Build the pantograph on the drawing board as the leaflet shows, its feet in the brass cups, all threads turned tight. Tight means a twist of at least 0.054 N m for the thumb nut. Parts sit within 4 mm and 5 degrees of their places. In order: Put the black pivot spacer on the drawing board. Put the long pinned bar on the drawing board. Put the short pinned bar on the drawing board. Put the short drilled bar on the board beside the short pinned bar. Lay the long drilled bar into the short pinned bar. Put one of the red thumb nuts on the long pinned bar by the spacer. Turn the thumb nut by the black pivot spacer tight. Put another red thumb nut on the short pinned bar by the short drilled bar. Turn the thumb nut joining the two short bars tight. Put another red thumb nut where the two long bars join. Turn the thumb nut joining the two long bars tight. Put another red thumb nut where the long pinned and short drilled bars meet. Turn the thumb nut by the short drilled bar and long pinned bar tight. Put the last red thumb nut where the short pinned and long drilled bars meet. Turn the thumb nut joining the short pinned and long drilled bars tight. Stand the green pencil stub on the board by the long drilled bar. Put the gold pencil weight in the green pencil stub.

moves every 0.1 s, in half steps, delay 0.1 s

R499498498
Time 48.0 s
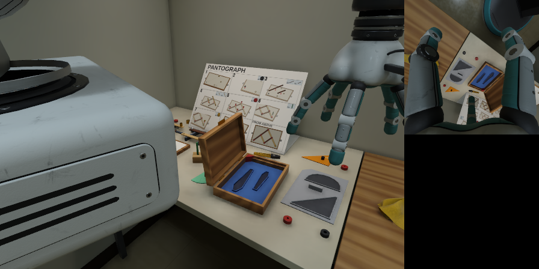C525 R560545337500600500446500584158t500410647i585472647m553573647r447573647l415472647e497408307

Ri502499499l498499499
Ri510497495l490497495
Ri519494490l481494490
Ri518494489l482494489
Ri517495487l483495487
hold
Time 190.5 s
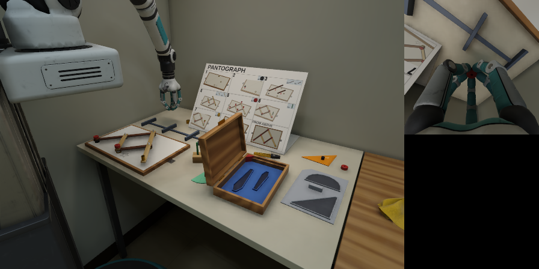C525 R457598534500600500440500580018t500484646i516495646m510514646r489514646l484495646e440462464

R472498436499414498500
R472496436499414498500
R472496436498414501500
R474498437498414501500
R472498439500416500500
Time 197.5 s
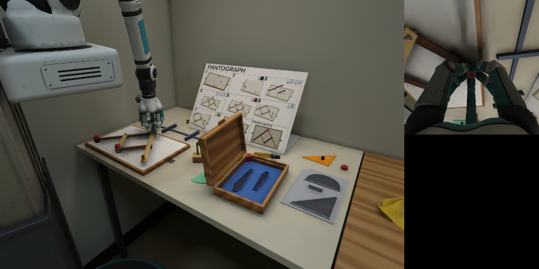C525 R440609495500600500597500475017t500483646i515495646m510513646r489513646l484495646e435451461

R499500496502606499500i492503496r505495496
R499500496502606499500t500504499i493503496m495494496r504495497
R499500498500606500500t500502499i497501498m498497498r502498498l504501498
R499500498500606500500t500500499i500501500m500501500r499500500l500499500
R499500496500578500500t500499500i501500500l499500500
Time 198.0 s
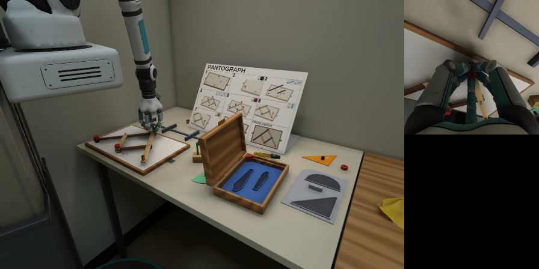C525 R440610496500600500533500406018t500483646i516495646m510514646r489514646l484495646e435451461

R499498496500536500500t500499500m500501500r499500500l499500500
Rt500499500i501500500m500501500r499501500l499500500
Rt500498500i502500500m501502500r499502500l498499500
Rt500497500i503499500r499502500l498499500
Rt500498500i502499500r499501500
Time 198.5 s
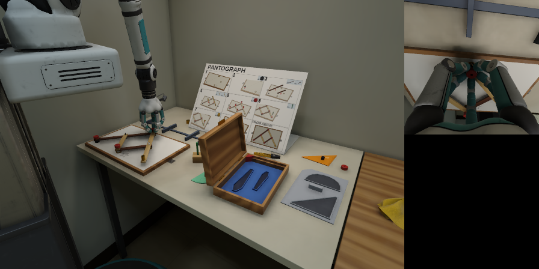C525 R440610495500600500508500400023t500481646i518494646m511516646r488516646l482494646e435451461

R499498498500490500500m501501500r499501500
R499498498500452500500t500499500i501500500l499500500
R499498498500414500500i501500500m501501500r500501500l499500500
R500496497500398500500l499500500
R500496497500394500500
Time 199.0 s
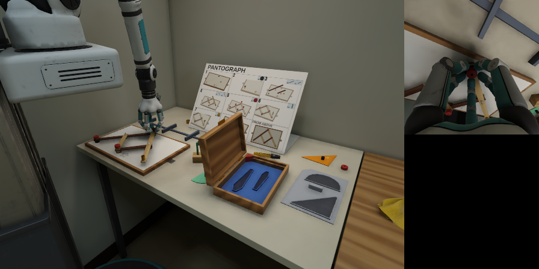C525 R440610495500600499549499413027t500479646i520494646m512517646r487517646l480493646e434451461

R500498497501394502500
R499498498501394502500
R500498497500394500500
R500498497500394500500
R499498498500394500500
